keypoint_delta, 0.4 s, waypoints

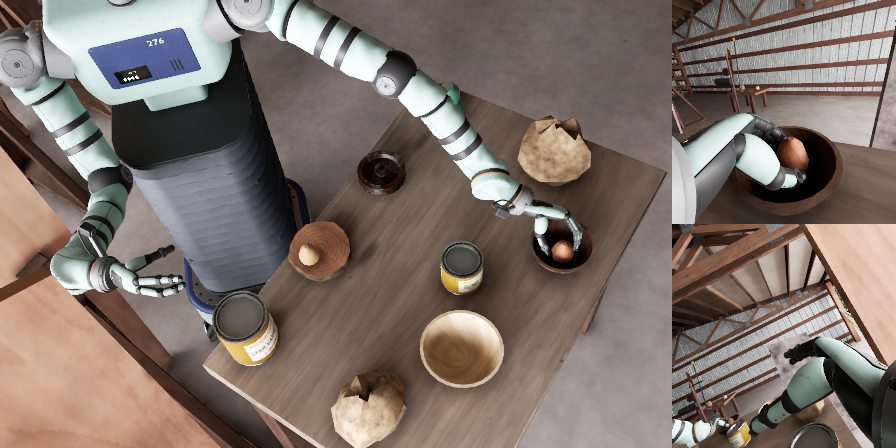R -433 1038 604, 93 11 36, 38 -33 -87, 81, tips 13 -10 103, 18 89 104, 3 90 105. L 281 1281 721, 22 71 -67, -97 18 -13, 37, tips 14 -14 105, 18 -64 105, 4 -64 105. Camera 1318, -12 84 53, 99 14 0

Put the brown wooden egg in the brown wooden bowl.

R500500500500500500500500500 L500503500495500499504498501t500503500i500498500m500498500
